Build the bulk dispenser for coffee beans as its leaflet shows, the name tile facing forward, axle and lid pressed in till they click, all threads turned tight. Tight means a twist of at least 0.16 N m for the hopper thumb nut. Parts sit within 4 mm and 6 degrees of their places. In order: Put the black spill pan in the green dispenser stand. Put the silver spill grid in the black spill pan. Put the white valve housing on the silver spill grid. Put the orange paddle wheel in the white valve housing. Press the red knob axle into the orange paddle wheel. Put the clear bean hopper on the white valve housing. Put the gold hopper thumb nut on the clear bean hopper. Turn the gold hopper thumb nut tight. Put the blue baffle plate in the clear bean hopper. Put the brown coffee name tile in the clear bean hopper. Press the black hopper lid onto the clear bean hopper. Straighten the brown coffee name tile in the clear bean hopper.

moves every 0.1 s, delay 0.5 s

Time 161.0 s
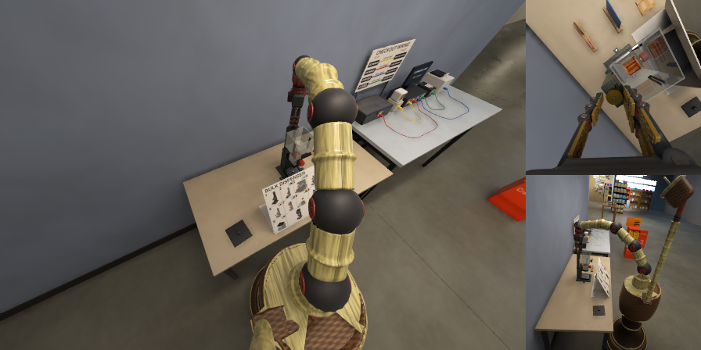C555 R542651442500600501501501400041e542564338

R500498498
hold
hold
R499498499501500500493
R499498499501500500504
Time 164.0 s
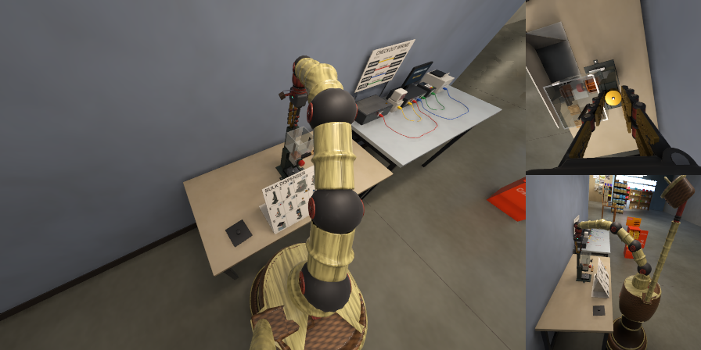C555 R542651442500600500475500597032e542565339

R499498500501513500500
R499498500501516500500
R499498500500516500500
R499498501500515500500
R500498501501514500500
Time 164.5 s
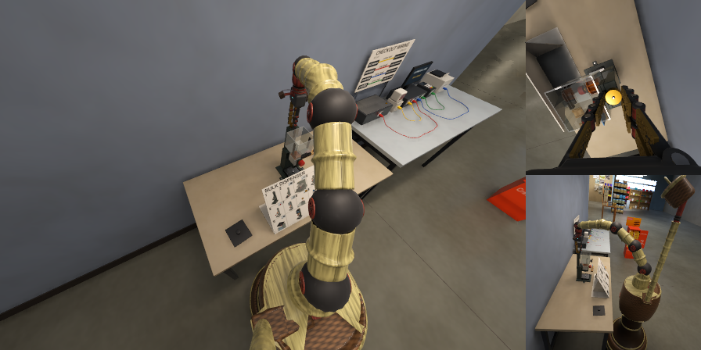C555 R542651442500600500482500598032e542565339

R500498500501513500500
R500498500501511500500
R500498500501507500500
hold
hold
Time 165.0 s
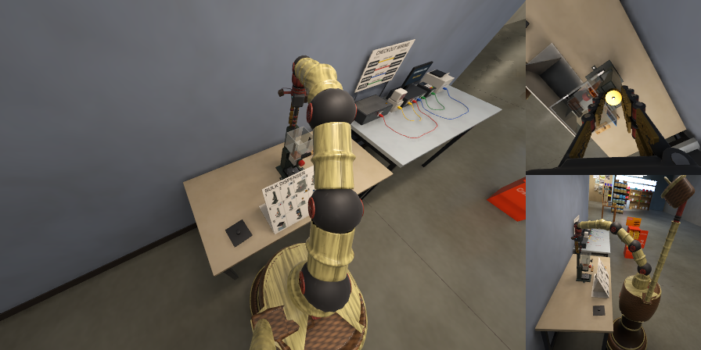C555 R542652442500600499507501600032e542565339

R501498500501501500516
hold
hold
hold
hold
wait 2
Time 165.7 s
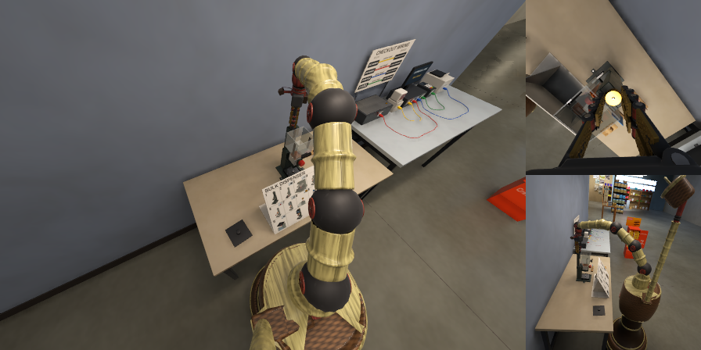C555 R542652442500600500519500598032e542565339

hold
R499496498
R499486498
R500473498
R502464498500499500500
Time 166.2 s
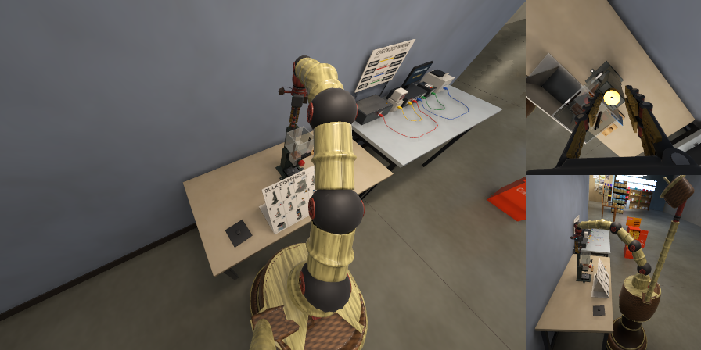C555 R542652442500600501519499598048e542564338

R507462497500498500514
R522463495500496500500
R539466492500493500500
R556479490501490500500
R564495489501488500500
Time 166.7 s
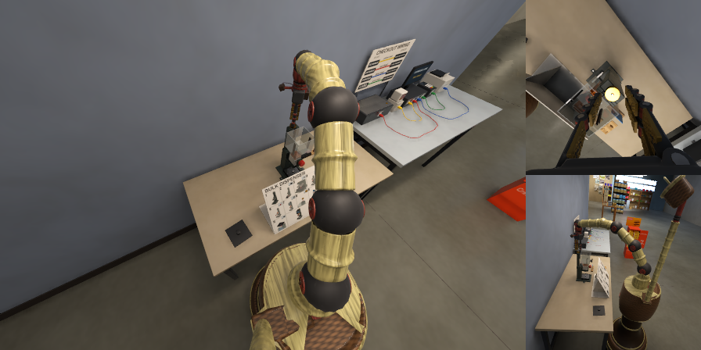C555 R542647442500600501520499598048e542563337

R566513488500488500500
R563522490501488500500
R558534490501488500500
R553540490502487499500
R545548490502487499500
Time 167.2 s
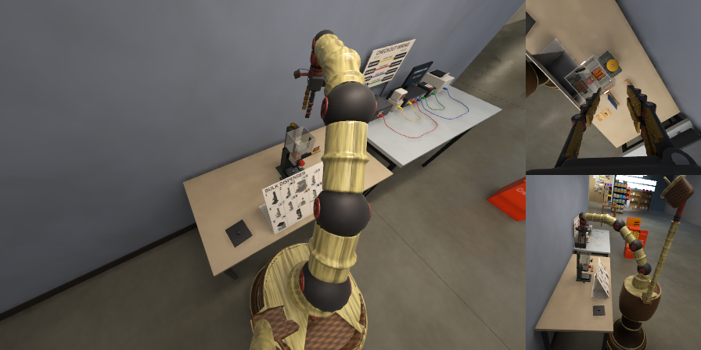C555 R560631439500600502508498600059e548559334

R539553492502488499500
R532559494501488500500
R526563495501488500500
R519566496501487499500
R514566496502488499500
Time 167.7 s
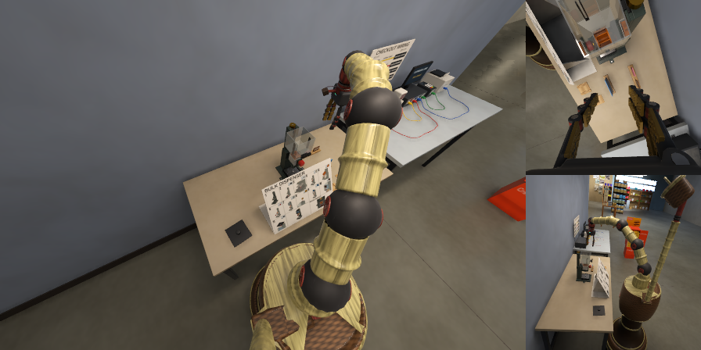C555 R590647435499600503485497599062e562561332

R509563497502489500500
R505557497502491500500
R501543498502494499500
R499530498501497499500
R498513499
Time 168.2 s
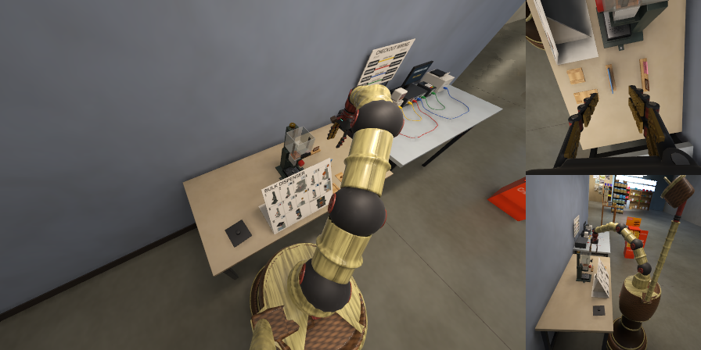C555 R604679433497600504464496593062e571571337

R498504498500499500500
hold
hold
hold
hold
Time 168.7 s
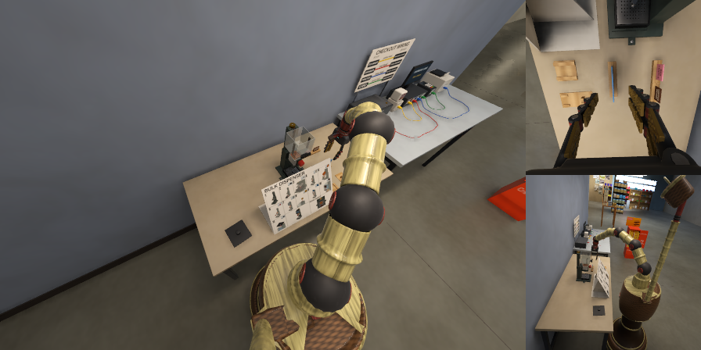C555 R607702432497600505453494588062e575582342

hold
R499497499
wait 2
R499498499
hold
R499503499500500500464
R498513499
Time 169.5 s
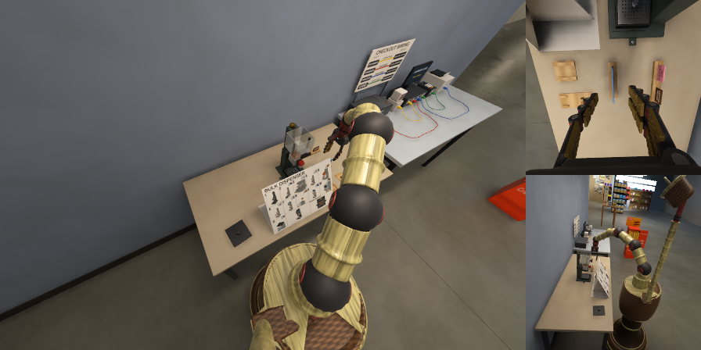C555 R607703432497600505453494588062e575583342

R497521499
R497524499500501499500
R498522499500501499500
R498520498
R498518499500500500500
R498516499
R499514499
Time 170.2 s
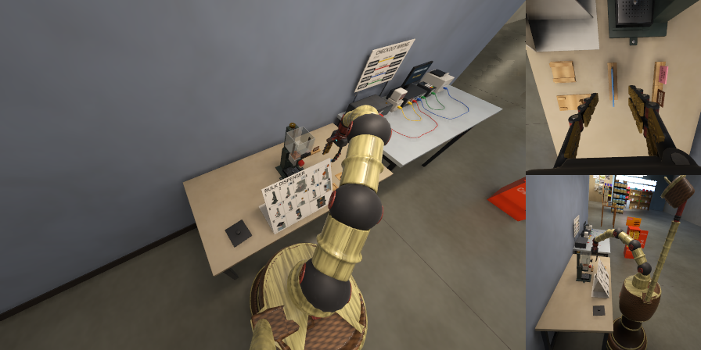C555 R606708433497600505453494588060e576586344

R499513499
R499509499
R499504499
hold
hold
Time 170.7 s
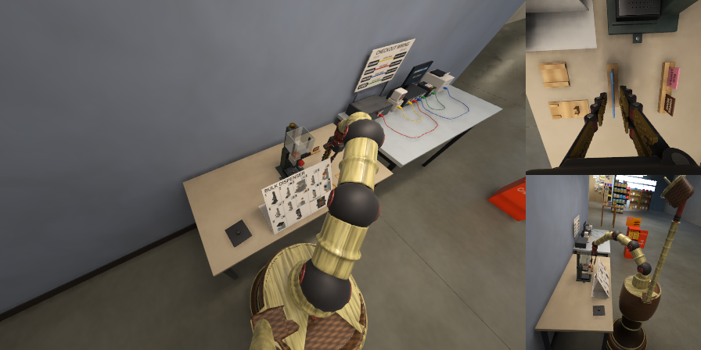C555 R605719433497600504453495588026e576593347

R500498498500500500474
hold
hold
R499498499
hold
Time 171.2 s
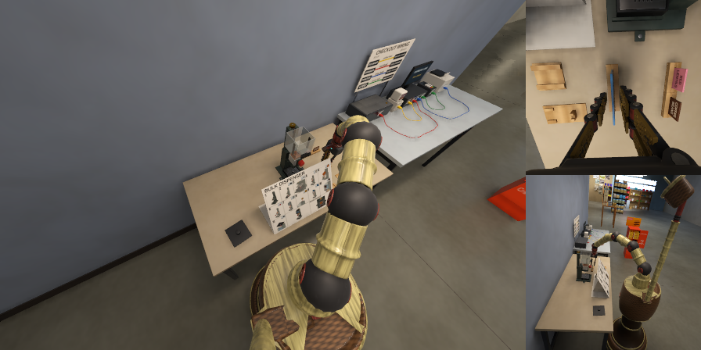C555 R605724433497600504453495588026e576596348

hold
hold
hold
hold
hold
R499496499
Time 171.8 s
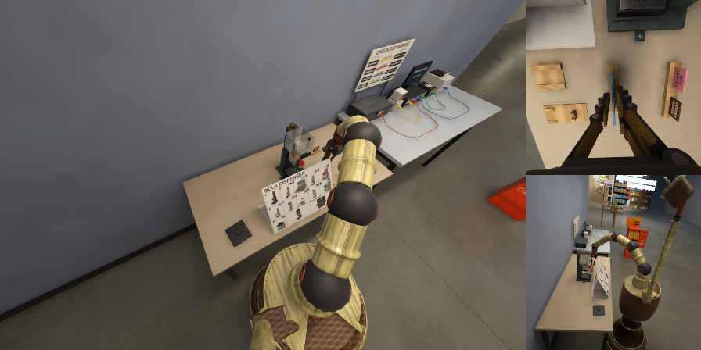C555 R605724433497600504453495588008e576596348

R499487499
R499476499
R500472499
R500475499
R500486499
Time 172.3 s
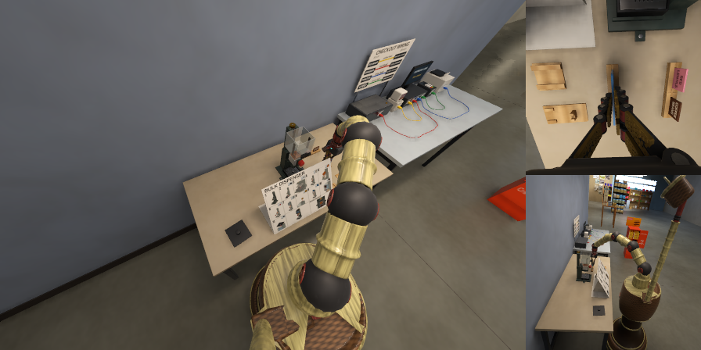C555 R605724433497600504453495588003e576596348

hold
R499498499
hold
R499495498
R499484498
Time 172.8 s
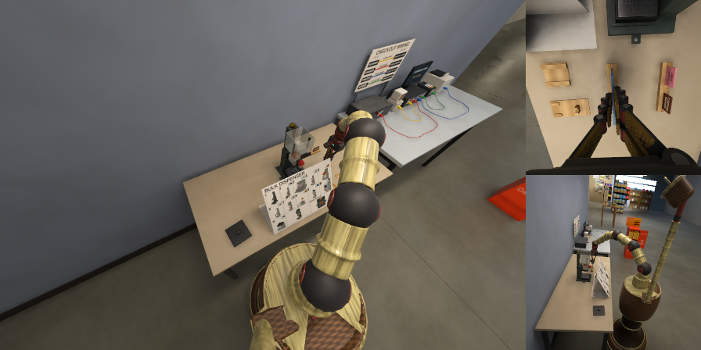C555 R605715433497600504453495588003e576590346

R499470499
R498453499500498500500
R497442498499497500500
R495434498499497500500
R493432497499497500500
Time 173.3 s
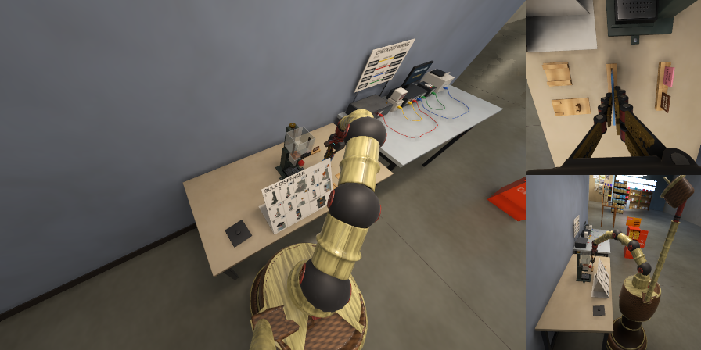C555 R605714433497600504453495588003e575590346

R490432496499496500500
R487432495499496500500
R484433495499496500500
R480434494499496500500
R476435494499496500500
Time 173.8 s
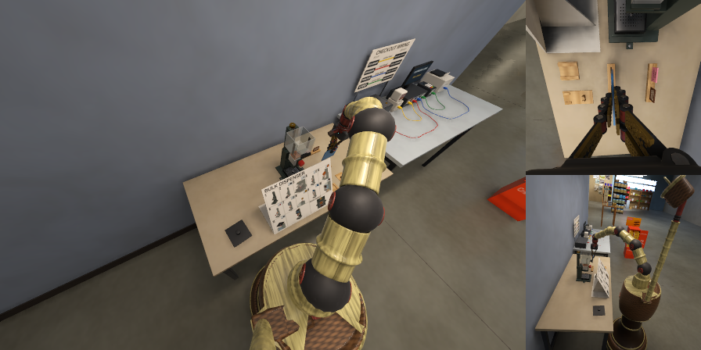C555 R604691433498600504451495587003e573577340

R472437492499497500500
R467441491499497500500
R461446489499496500500
R454452488499496500500
R448460486499496500500
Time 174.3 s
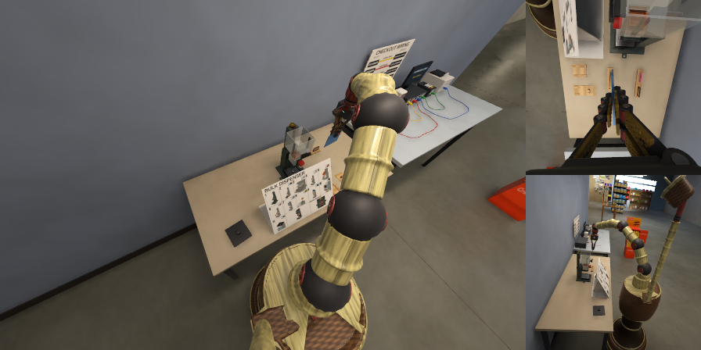C555 R597658431498600503445496583003e567563332

R442475484499496500500
R440490484499496500500
R450509486
R464522490499499501500
R481527494
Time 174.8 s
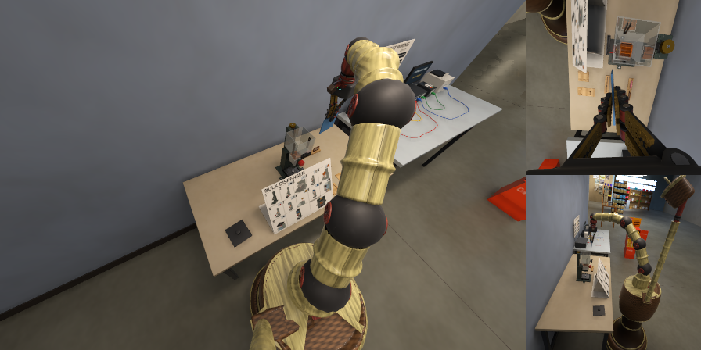C555 R580630427498600503440497580003e557551323

R492522497500499501500
R498511498
R500502498
hold
hold
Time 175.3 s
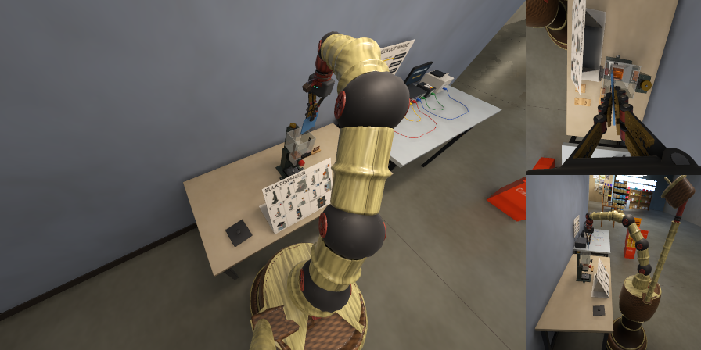C555 R556628421499600501436498577003e548546316

hold
R499500498499500499500
R499502497498500499500
R500503497
R500503498
